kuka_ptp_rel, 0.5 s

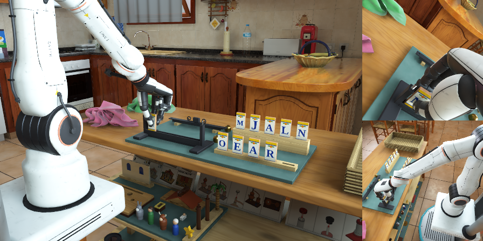R joints -10 -6 135 -32 13 33, 550 88 79, 7 2 -100, 100 1 7, 4, tips 20 51 176, 33 76 178, 9 76 177, -14 61 80, -31 59 72. Torso joints 395. Camera -350 -650 425, 79 54 -29, 56 -83 -1

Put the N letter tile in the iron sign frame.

PTP_REL {A1 -0.72, A2 -0.66, A3 0.89, A4 -2.63, A5 0.10, A6 3.11}
GRIP(0.0)
